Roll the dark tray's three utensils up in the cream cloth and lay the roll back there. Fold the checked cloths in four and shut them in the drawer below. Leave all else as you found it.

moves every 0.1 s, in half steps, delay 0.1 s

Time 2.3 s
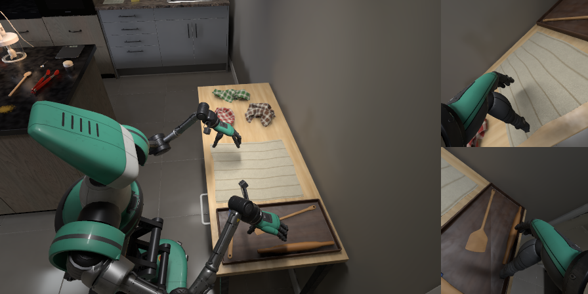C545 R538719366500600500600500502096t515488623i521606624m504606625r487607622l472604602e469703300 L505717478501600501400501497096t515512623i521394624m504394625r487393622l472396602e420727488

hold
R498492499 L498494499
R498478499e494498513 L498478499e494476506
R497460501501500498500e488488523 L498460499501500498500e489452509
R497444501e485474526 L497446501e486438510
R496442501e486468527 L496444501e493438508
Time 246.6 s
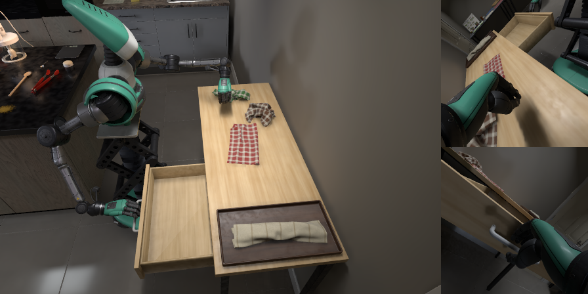C545 R397768416557582506581443510030t515524624i521569625m504570626r487570622l473571610e322683457 L500724578500600500505500600000t514458623i522449626m504450625r488449622l472447609e425686620

R484442491502500521500m500499500e494492561
R495436482500500529500m500498500e496492551
R498436475498500532500e499494537
R502440472498500532500e498494519
R503446475498500532500e497492503
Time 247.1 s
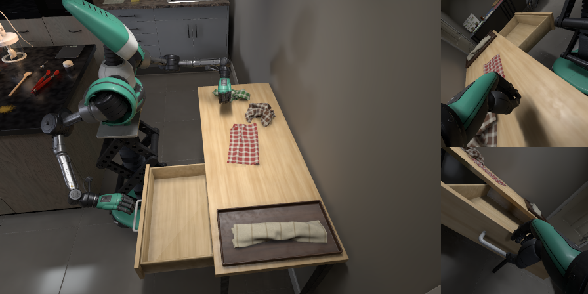C545 R393752412538592505592461510030t515524624i521569625m504570625r487570622l473571610e320681471 L500724578500600500505500600000t514458623i522449626m504450625r488449622l472447609e425686620

R506454481499498526500e498496490
R512460483498494519500e499500484
R522464486499490513500e499502473
R533466486498488510500e499498460
R543468487498488510500e500496447
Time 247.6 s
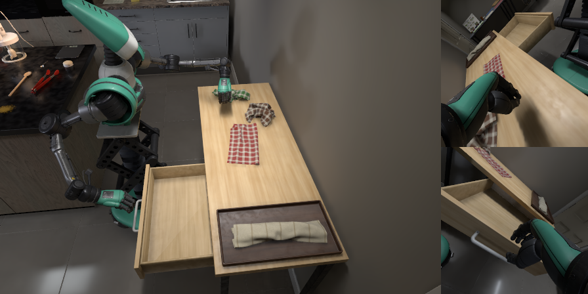C545 R396741407520598504597480515030t515524624i521569625m504570625r487570622l473571610e320681468 L500724578500600500505500600000t514458623i522449626m504450625r488449622l472447609e425686620

R554470487497488512500e505502441
R565472488497488512500e512512435
R573474489498488510500e526532433
R582478489498488510500e544556432
R590482491498488510500e560568431
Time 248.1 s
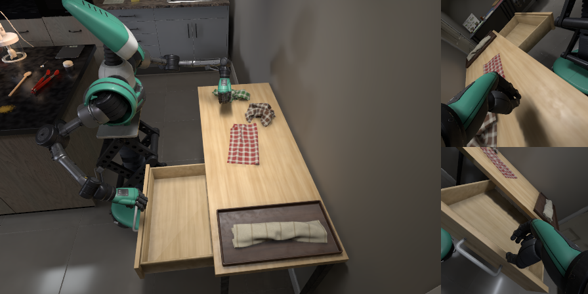C545 R411734404510599504596490526030t515524624i521569625m504570625r487570622l473571610e323683452 L500724578500600500505500600000t514458623i522449626m504450625r488449622l472447609e425686620

R598486492497490512500e565556420
R599490495497490512500e574548420
R585492497498490508500e566534433
R561494497498494504500
R530498501
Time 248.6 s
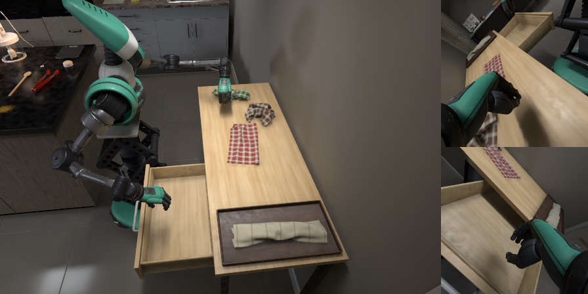C545 R434731403500600502594499535030t515524624i521569625m504570625r487570622l473571610e340696433 L500724578500600500505500600000t514458623i522449626m504450625r488449622l472447609e425686620

hold
R500498500500500500500
hold
hold
hold
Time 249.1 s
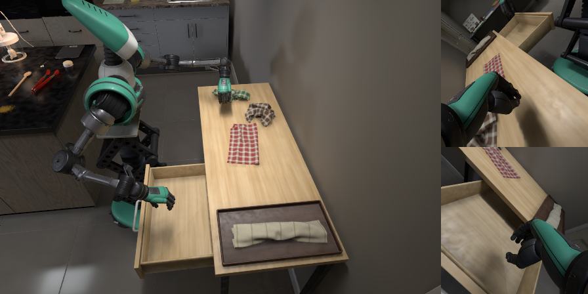C545 R436731403500600502594500535030t515524624i521569625m504570625r487570622l473571610e343697430 L500724578500600500505500600000t514458623i522449626m504450625r488449622l472447609e425686620

hold
R517496512500494500500t500494500i500506500m500505500r500506500l500506500
R537490526500490500500t500488500i500511500m500511500r500511500l500512500
R559486540498484499500t500488500i500512500m500511500r500511500l500512500
R572484550498480499500r500508500
R577484557500478500500i500503500m500503500
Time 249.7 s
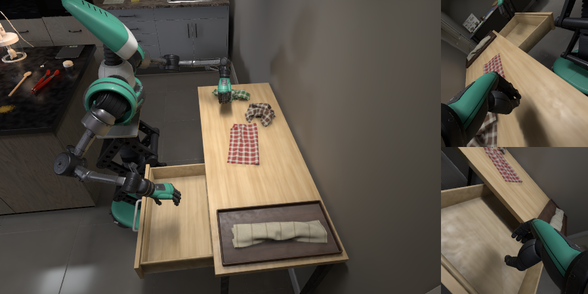C545 R441730407499600502592500539045t515517624i521577625m504577625r487577622l473580610e347697426 L500724578500600500505500600000t514458623i522449626m504450625r488449622l472447609e425686620

R576486559500478500500r500501500
R575488558501480498500
R572488559501480498500
R572490559501478498500
R571490561498478499500
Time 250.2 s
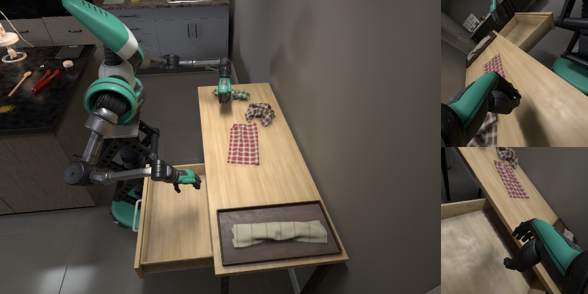C545 R460726421499600501583500556055t515512624i521582625m504582625r487582622l473584610e364696414 L500724578500600500505500600000t514458623i522449626m504450625r488449622l472447609e425686620

R568492562499480497500
R568494564501480498500
R567496566501478498500
R567496566501478498500
R564496567501478498500
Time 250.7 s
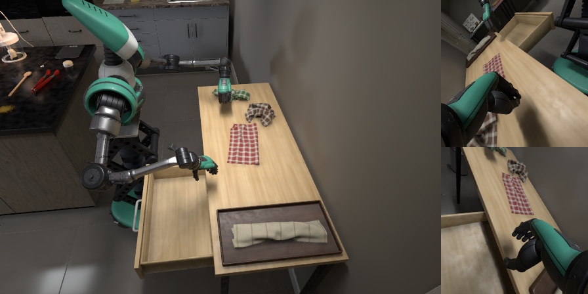C545 R478724438499600500570501571055t515512624i521582625m504582625r487582622l473584610e385690405 L500724578500600500505500600000t514458623i522449626m504450625r488449622l472447609e425686620

R562496566501480498500
R561498568501480498500
R561500569501480498500
R559502573502478496500
R558504575502478496500
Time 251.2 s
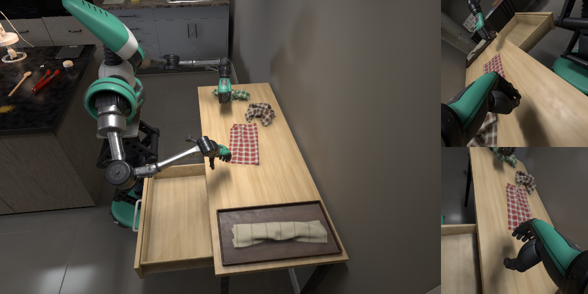C545 R495724456499600499555501584055t515512624i521582625m504582625r487582622l473584610e408686406 L500724578500600500505500600000t514458623i522449626m504450625r488449622l472447609e425686620

R557504577501480498500
R557506577500480500500
R555510576501480498500
R553512577501480498500
R551514576501480498500
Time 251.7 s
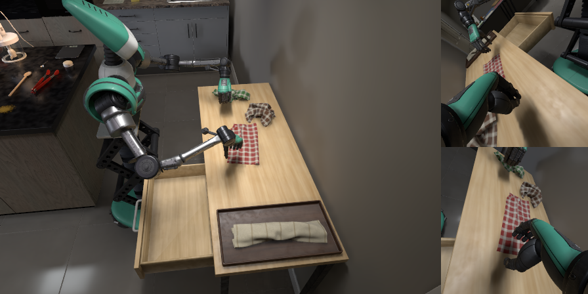C545 R510726476500600499538501593055t515512624i521582625m504582625r487582622l473584610e428693422 L500724578500600500505500600000t514458623i522449626m504450625r488449622l472447609e425686620

R550516578501480498500
R548520579501480498500
R547520581500480500500
R547522581500480500500
R543520579501482498500
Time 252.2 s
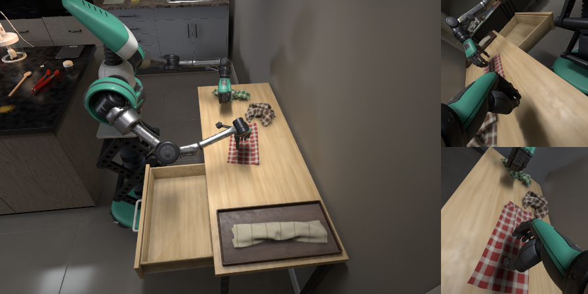C545 R521730494500600500522500598055t515512624i521582625m504582625r487582622l473584610e444692442 L500724578500600500505500600000t514458623i522449626m504450625r488449622l472447609e425686620

R534518564501486498500
R524512544499490497500
R512506523499494497500
hold
hold
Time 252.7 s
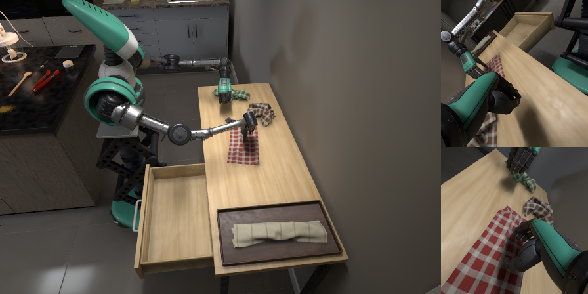C545 R530735511500600499508501600055t515512624i521582625m504582625r487582622l473584610e453685460 L500724578500600500505500600000t514458623i522449626m504450625r488449622l472447609e425686620

hold
hold
hold
R501500498
hold
hold
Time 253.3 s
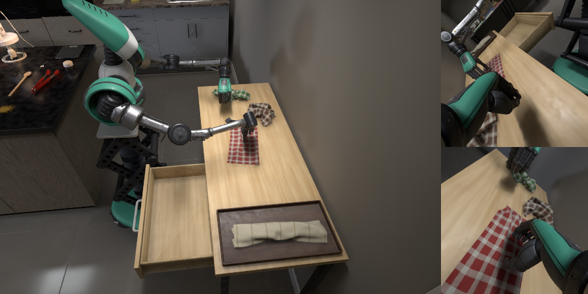C545 R530735511500600499509501600055t515512624i521582625m504582625r487582622l473584610e453685460 L500724578500600500505500600000t514458623i522449626m504450625r488449622l472447609e425686620

hold
R500512500502500501500
R503526499
R503536499
R503532499
R502520501
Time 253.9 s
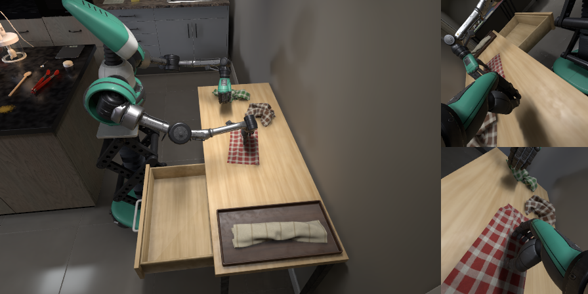C545 R531739511500600500509500600055t515512624i521582625m504582625r487582622l473584610e453685462 L500724578500600500505500600000t514458623i522449626m504450625r488449622l472447609e425686620

hold
hold
hold
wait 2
R498502499
R498504499
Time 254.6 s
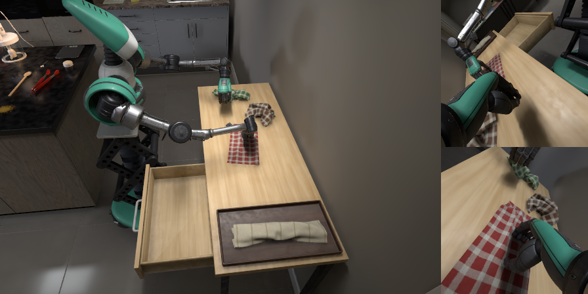C545 R531742511500600500508500600055t515512624i521582625m504582625r487582622l473584610e453685463 L500724578500600500505500600000t514458623i522449626m504450625r488449622l472447609e425686620

R500506500
R500506500
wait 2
R500506500
hold
Ri500501500m499501500
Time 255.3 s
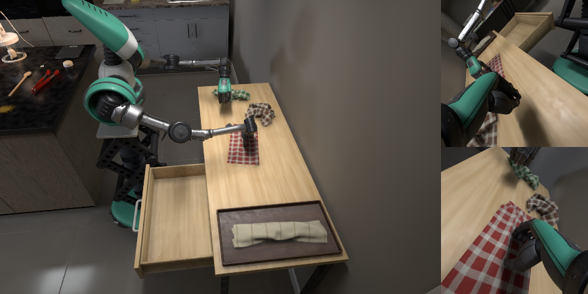C545 R531742511500600501508499600055t515511624i521581625m504581625r487582622l473584610e453685463 L500724578500600500505500600000t514458623i522449626m504450625r488449622l472447609e425686620

hold
Rt499501500
hold
Rt500504500i500497500m500498500r500497500l500499500
Rt500506500i500495500m500496500r500495500l500497500
Rm500495500r500495500
Rt500505500i500495500m500495500r500495500l500497499
R499506497t500504500i500495500m500496500r500495500l500497499
Rt500504500i500495500m500496500r500494500l500497500
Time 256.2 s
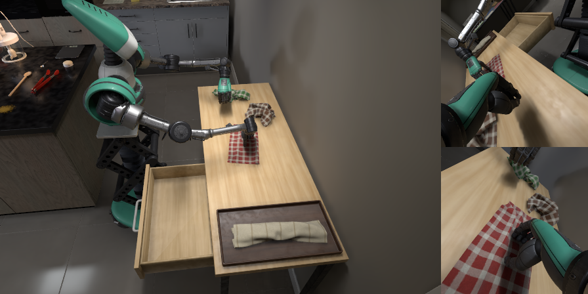C545 R531742511500600500508500600047t515515624i521577625m504577625r487576622l473580609e453685463 L500724578500600500505500600000t514458623i522449626m504450625r488449622l472447609e425686620

Rt500504500i500495500m500496500r500494500l500494500
Rt500505500i500495500m500496500r500494500l500494500
Ri500495500m500496500r500494500
Rt500505500i500495500m500496500r500494500l500495500
Rt500505500i500494500m500496500r500494500l500495500
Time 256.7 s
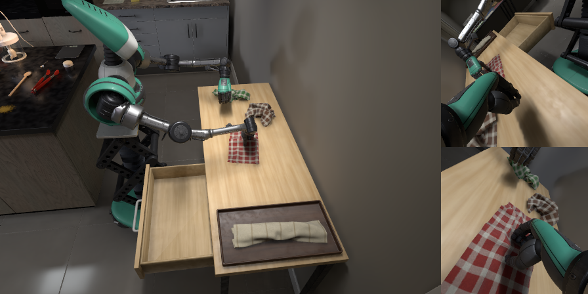C545 R531742511500600500508500600038t515519625i521572626m504571625r487567622l473573609e453685463 L500724578500600500505500600000t514458623i522449626m504450625r488449622l472447609e425686620

Rt500506500i500494500m500496500r500494500l500495500
Rt500506500i500494500m500496501r500494500l500495500
Rt500506500i500494500m500496501r500494500l500495500
Rt500507500i500493500m500495500r500494499l500495500
Rt500507500i500493500m500494500r500494499l500495500
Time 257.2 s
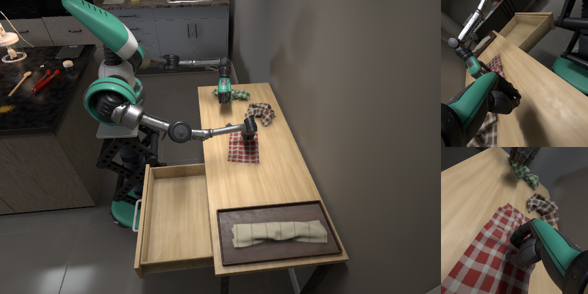C545 R531742511500600500508500600026t515524625i521565626m504565626r487558622l473565609e453685463 L500724578500600500505500600000t514458623i522449626m504450625r488449622l472447609e425686620

R499506497t500507499i500492499m500494499r500494500l500496500
Rt500507499i500492499m500494500r500495500l500495500
Rt500507500i500493500m500494500r500495500l500495500
Ri500494500m500495500r500495500l500495500
Rt500506500i500493500m500494500l500495500
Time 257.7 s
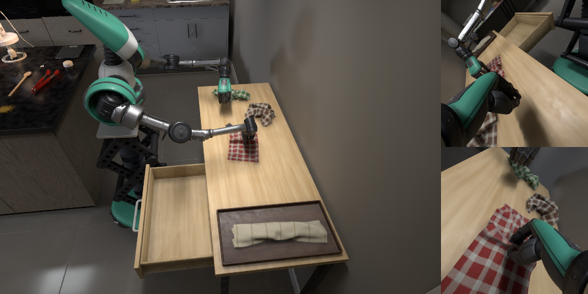C545 R531742511500600500508500600009t515532625i521557626m504556626r487550622l472558609e453685463 L500724578500600500505500600000t514458623i522449626m504450625r488449622l472447609e425686620

Rt500508499i500492498m500494499l500495500
R500506500t500508499i500492498m500494499l500495500
Rt500504499m500493499l500495500
Rt501514496i499493498m501496498
Rt502525491i498488495m501493496
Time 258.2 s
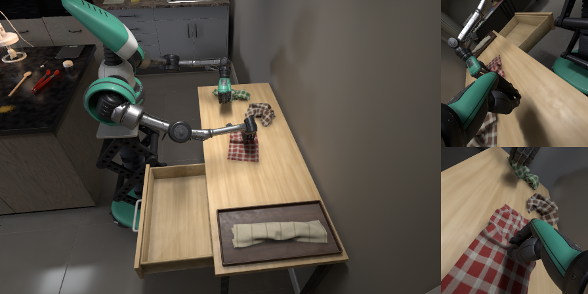C545 R531742511500600500508500600003t515533626i522550626m503551627r487547622l472550609e453685463 L500724578500600500505500600000t514458623i522449626m504450625r488449622l472447609e425686620

Rt504533487i498485493m501492495
hold
Ri499484493
hold
R498506499
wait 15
R500498500
R498494499
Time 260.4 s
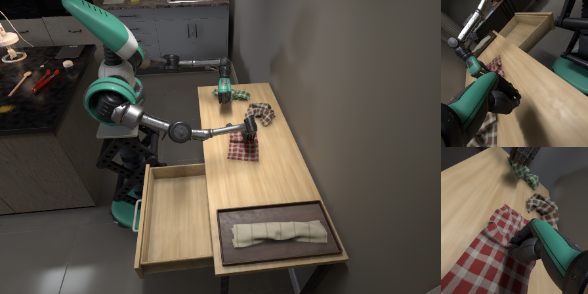C545 R531742511500600500508500600000t514536625i520551626m503552626r487547622l472549609e453685463 L500724578500600500505500600000t514458623i522449626m504450625r488449622l472447609e425686620

R498486499
R498480499
R498474499
R498474499
R500474500
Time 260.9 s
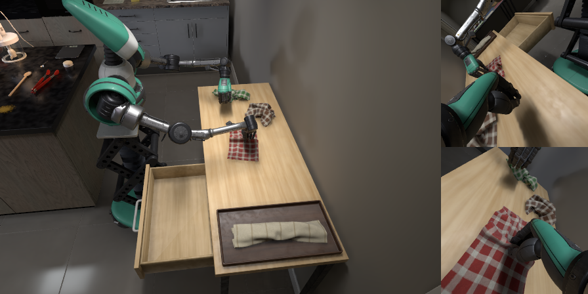C545 R531738511500600500509500600000t514536625i520551626m503552626r487547622l472549609e453685461 L500724578500600500505500600000t514458623i522449626m504450625r488449622l472447609e425686620

R500476500
R500480500
R500486500
hold
hold
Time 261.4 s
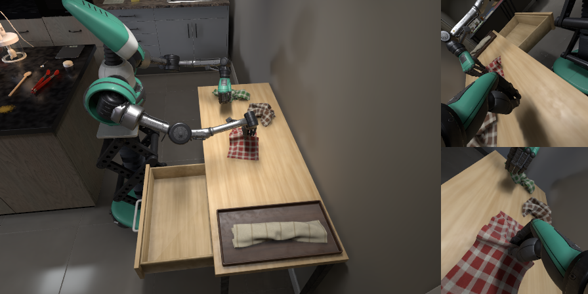C545 R531733511500600500508500600000t514536625i520551626m503552626r487547622l472549609e454684460 L500724578500600500505500600000t514458623i522449626m504450625r488449622l472447609e425686620

hold
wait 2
R500490500
R500480500
R500470500
R498464499
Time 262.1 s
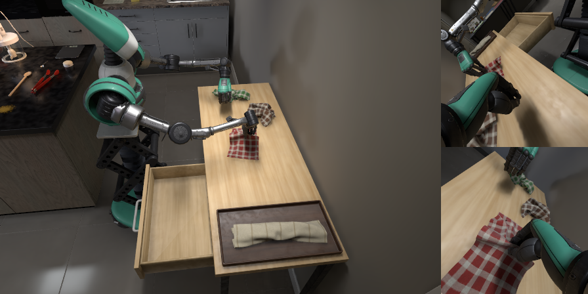C545 R531732511500600500509500600000t514536625i520551626m503552626r487547622l472549609e454683460 L500724578500600500505500600000t514458623i522449626m504450625r488449622l472447609e425686620

R498460499
R500458500
R501458498
R500458500
R500460500
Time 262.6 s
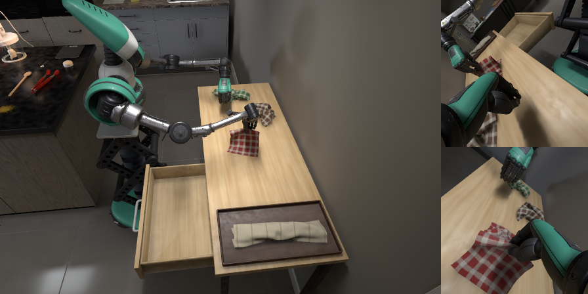C545 R531721511500600500508500600000t514536625i520551626m503552626r487547622l472549609e455681458 L500724578500600500505500600000t514458623i522449626m504450625r488449622l472447609e425686620

R500460500
R500460500
R498460499
R498458499
R500458500
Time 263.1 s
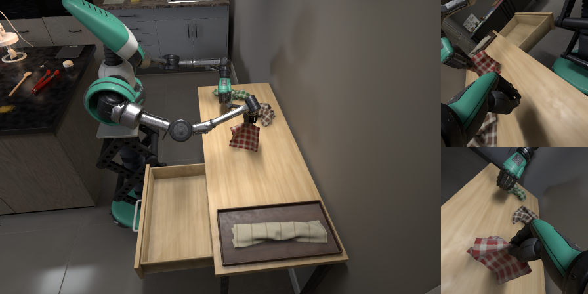C545 R531711511500600500508500600000t514536625i520551626m503552626r487547622l472549609e456677457 L500724578500600500505500600000t514458623i522449626m504450625r488449622l472447609e425686620

R500460500
R500462500
R500468500
R500476500
hold
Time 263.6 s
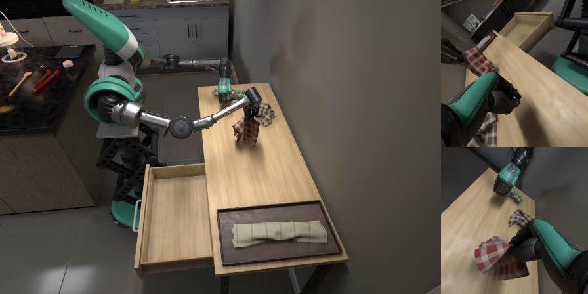C545 R531701510500600500508500600000t514536625i520551626m503552626r487547622l472549609e457673457 L500724578500600500505500600000t514458623i522449626m504450625r488449622l472447609e425686620

hold
hold
hold
hold
hold
